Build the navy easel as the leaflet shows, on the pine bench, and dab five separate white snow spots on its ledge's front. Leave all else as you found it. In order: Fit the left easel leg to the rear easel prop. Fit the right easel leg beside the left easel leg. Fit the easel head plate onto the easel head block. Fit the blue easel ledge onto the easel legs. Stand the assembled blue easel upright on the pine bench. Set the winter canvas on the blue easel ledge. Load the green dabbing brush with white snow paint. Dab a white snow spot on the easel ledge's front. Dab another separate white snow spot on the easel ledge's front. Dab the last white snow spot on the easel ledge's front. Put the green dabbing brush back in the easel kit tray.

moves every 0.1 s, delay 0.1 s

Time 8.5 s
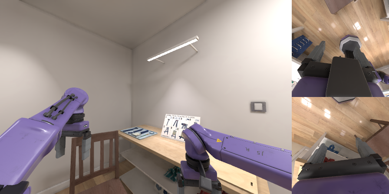C497 R540581330500600500400500509094e593538265 L429549343500600500600500491094e454528270 E506497

hold
E503510
E511535
E521569
E530599
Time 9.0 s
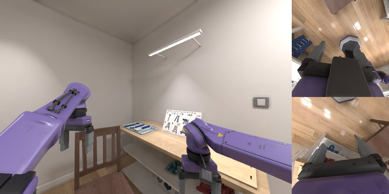C504 R544578328500600500401500513094e594535261 L434546345500600500599500487094e456525272 E508504

E535613
E533608
E526583
hold
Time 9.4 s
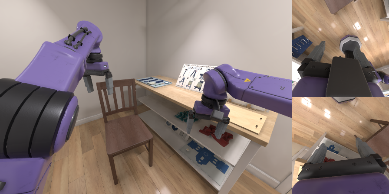C530 R558568323500600500404500526094e598524250 L451536355500600500596500474094e462514279 E516530

hold
hold
hold
hold
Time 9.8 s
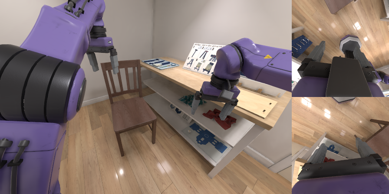C534 R560566323500600500404500529094e598523249 L454534358500600500596500471094e464513281 E517534

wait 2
R500499500 L500499500
R500497500e500497500 L500497500e500497500
R500492500e500493500 L500493500e500493500
R500487500e500487500 L500487500e500487500
R500482500e500481500 L500481500e501481500
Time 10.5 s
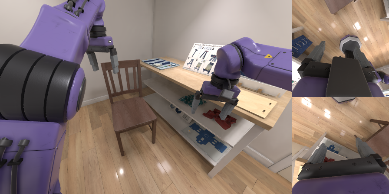C534 R560566323500600500404500529094e598523249 L454534358500600500596500471094e464513281 E517534

R500476500e500476500 L500476500e501476500
R500471500e500472500 L500471500e499472500
R500467500e499470500 L500467500e497470501
R500465500e498469499 L500465500e496470501
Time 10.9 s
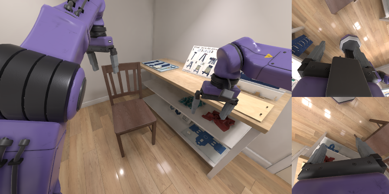C534 R560566323500600500404500529094e598524249 L454534358500600500596500471094e464514281 E517534

R500466499e498469499 L500466499e496470501
R500470499e499471499 L500470499e499471500
R500472499e500472500 L500471500e500472500
R500472500e500472500 L500471500e500472500
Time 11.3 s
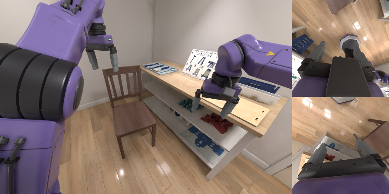C534 R560564323500600500404500529094e598522248 L454533357500600500596500471094e462513282 E517534

R500472500e500472500 L500472500e500472500
R500471500e500472500 L500471500e499472500
R500472500e500472500 L500472500e500472500
R500472500e500472500 L500472500e501472500
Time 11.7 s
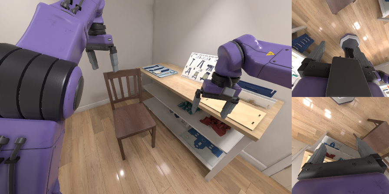C534 R560564323500600500404500529094e598522248 L454532358500600500596500471094e462513282 E517534

R500472500e500472500 L500472500e500472500
R500472500e500472500 L500472500e500472500
R500472500e500472500 L500472500e500472500
R500471500e500472500 L500471500e500472500
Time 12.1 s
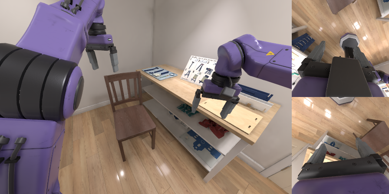C534 R560564323500600500404500529094e598522248 L454532358500600500596500471094e462513282 E517534

R500472500e500472500 L500472500e500472500
R500473500e501472500 L500473500e501472499
R500473500e501472500 L500473500e501471499
R500472500e501471500 L500471500e501471499
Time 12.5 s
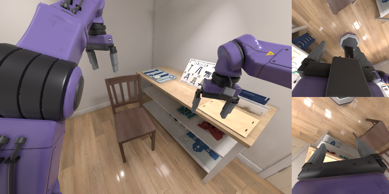C534 R560565323500600500404500529094e598522249 L454533358500600500596500471094e462513282 E517534

R500469500e500470500 L500469500e499470500
R500470499e500470500 L500470500e500470500
R500470499e500470500 L500470500e500470500
R500470500e500470500 L500470500e500470500
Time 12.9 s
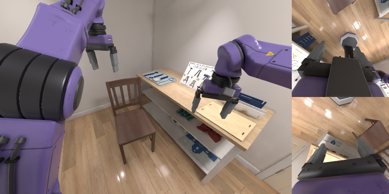C534 R560565323500600500404500529094e598522249 L454533358500600500596500471094e462513282 E517534

R500469500e500470500 L500470500e500470500
R500470500e499470500 L500470499e500470500
R500471500e500471500 L500471499e501471500
R500473500e501472500 L500473499e502472499
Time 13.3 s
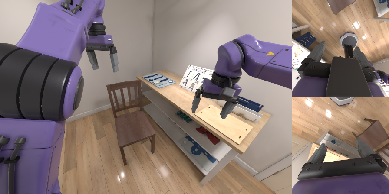C534 R560564323500600500404500529094e598522248 L454533357500600500596500471094e462513282 E517534

R500477500e502473500 L500477500e504472498
R500482500e502477500 L500482500e505476498
R500487500e502484500 L500487500e503483499
L500492500e502491500
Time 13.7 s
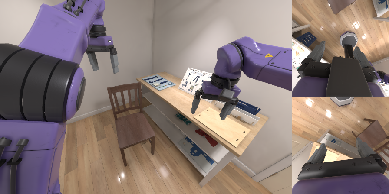C534 R560566323500600500404500529094e598523249 L454534357500600500596500471094e464513281 E517534

hold
hold
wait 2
L502498500501501499500
L512490502504505497500
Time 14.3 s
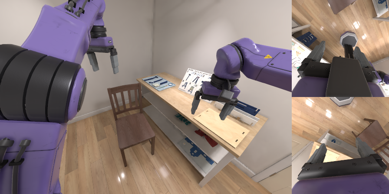C534 R560566323500600500404500529094e598523249 L454534358500600500596500471094e464513281 E517534

L530476505509512493500
L555456505516522488500e496496495
L579434498523532483500e496495493
L598413484529541478500e496494490
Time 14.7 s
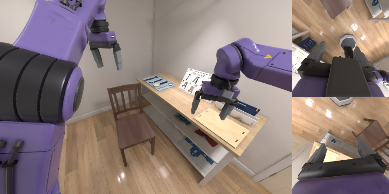C534 R560566323500600500404500529094e599523248 L464526359509599510590496457094e463512280 E517534

L608397462533548476500e494493488
L607389437534552475500e493493487
L597391416534553477500e493493487
L579401404532550480500e493494488
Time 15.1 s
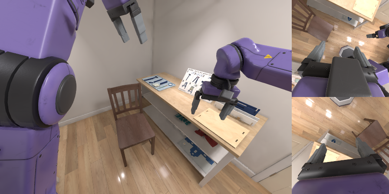C534 R560566323500600500404500529094e598523249 L497495348542586530557500418094e461510276 E517534

L559419406527543483500e494495489
L539442422520533487500e496496492
L522465448513522492500
L511482473
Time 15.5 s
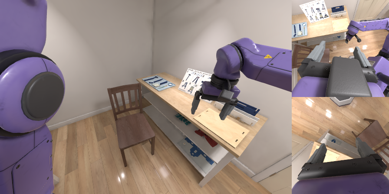C534 R560566323500600500404500529094e598523249 L516471321568568527518520404094e460509274 E517534

L504493489
hold
hold
hold
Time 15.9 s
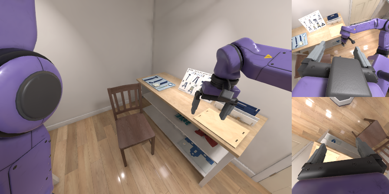C534 R560566323500600500404500529094e598523249 L518468317571565525512523404094e459509274 E517534

hold
hold
R514514489502515499500 L500500501
R529528479503529498500
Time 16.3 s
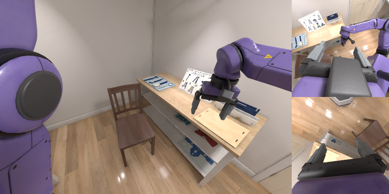C534 R560566323500600500404500529094e599523248 L518468317571565525512523404094e459509274 E517534

R541539469504541497500
R547543464505546497500
R548545463505548496500
R547545463504548496500
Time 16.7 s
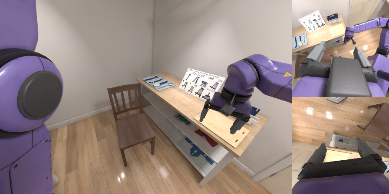C534 R573578314504600504425500566094e612529236 L518468317571565525512523404094e459509274 E517534

R546545463503548495500
R546545463502548495500
R547545462501548494500
R548545462501548494500e523534469
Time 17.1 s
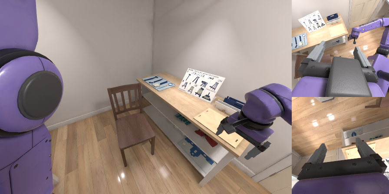C534 R588592302511599504468500595094e622537224 L518468317572565525512523404094e459509274 E517534

R548545461500548493500e523539471
R545543463499546494500e521543473 Le500499496
R532532472499534495500e514533482
Re507520490 Le500501501
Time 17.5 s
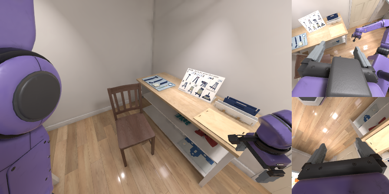C534 R603606291517598497519500598094e628550215 L518468317571565525512523403094e459508273 E517534

hold
R502502498499503499500
hold
hold
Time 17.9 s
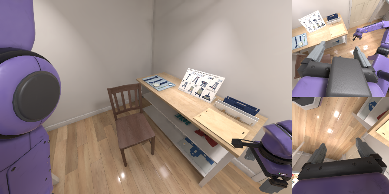C534 R606609288519598495530500596094e629552214 L518468317571565525512523404094e459508273 E517534

hold
hold
hold
B500500502
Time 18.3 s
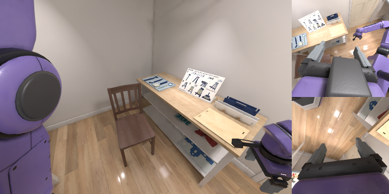C534 R606609288519598494530500595094e629552215 L518468317571565525512523404094e459508273 E517534

B500500506
B500500514
B500500522
R499499501 B500500530
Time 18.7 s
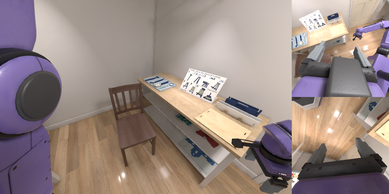C534 R606609288519598494530500595094e629552216 L518468317571565525512523404094e459508273 E517534

B500500536
L498500500 B500500542
R499500501 B500500549
B500500555
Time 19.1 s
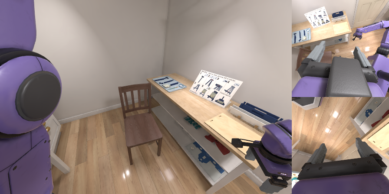C534 R606609288519598494530500595094e629551217 L517468317571565525512523404094e458508272 E517534

B500500561
B500500565
B500500570
B500500574
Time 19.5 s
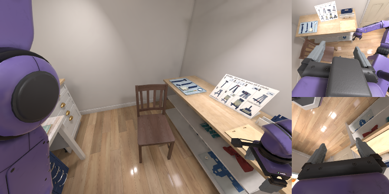C534 R606609288519598494530500595094e629551218 L517468317571565525512523404094e458508271 E517534

L499500500 B500500578
B500500580
L499500500500499500500 B500500583
B500500584
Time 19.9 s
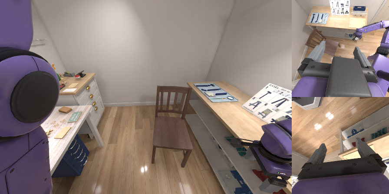C534 R606609288519598494530500595094e629551215 L517468317571565525512523403094e459508272 E517534

R499500500 B500500586
B500500586
B500500585
B500500584
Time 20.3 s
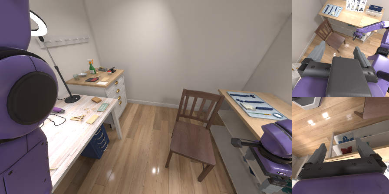C534 R605609288519598494530500595094e629551219 L517468317571565525513523404094e458508270 E517534

R500499500 B500500583
B500500581
B500500577
B500500573
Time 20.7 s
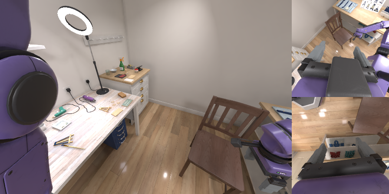C534 R606609288519598494530500595094e629551219 L517468317571565525513523404094e458508270 E517534

B500500569
B500500565
B500500560
R500500499 B500500554
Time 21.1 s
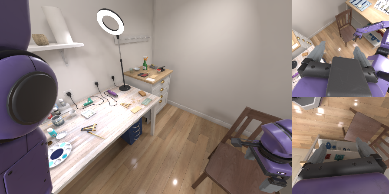C534 R606609288519598494530500595094e629551218 L517468317571565525513523404094e459508271 E517534

B500500548
B500500541
B500500534
R501500499 L501499499 B500500527
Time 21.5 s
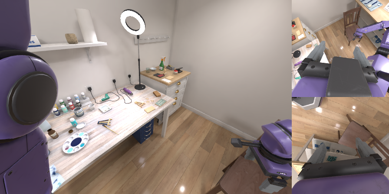C534 R606609288519598494530500595094e629551216 L517468317571565525513523404094e459508271 E517534

B500500521
L501500500500501500500 B500500513
R501500499 L501500499 B500500506
hold
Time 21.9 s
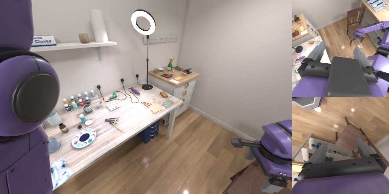C534 R606609288519598494530500595094e629551215 L517468317571565525513523404094e460508273 E517534

hold
hold
hold
hold
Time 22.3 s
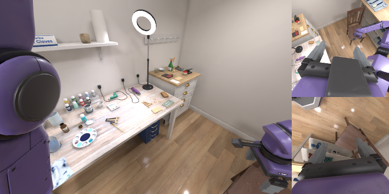C534 R606609288519598494530500595094e629552215 L518468317571565525512523404094e459508273 E517534

B501500500
B504500498
B509500496
B515500493
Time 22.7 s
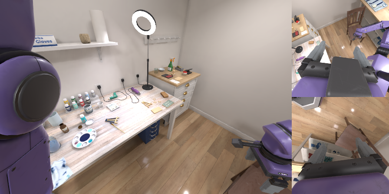C534 R606609288519598494530500595094e629552215 L518468316572565525512524404094e460508274 E517534

B521500491
B526500489
B531500487
B535499484
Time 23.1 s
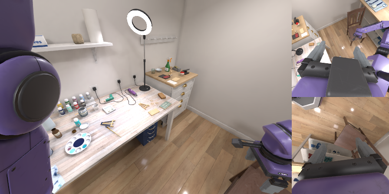C534 R606609288519598494530500595094e629552215 L518468317571565525512523404094e460508273 E517534

B540499482
B545499482
B550499481
L501501503 B553499478
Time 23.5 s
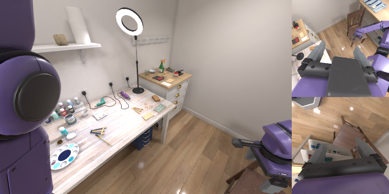C534 R606609288519598494530500595094e629552213 L518468316571565525512523404094e459508271 E517534

B557499476
B560499474
R501500499 B564498473
B566498471
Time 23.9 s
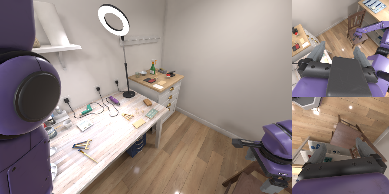C534 R606609288519598494530500595094e629552215 L518468317572565525512523404094e460508273 E517534

B569498472
B571498471
B573498470
B574498469
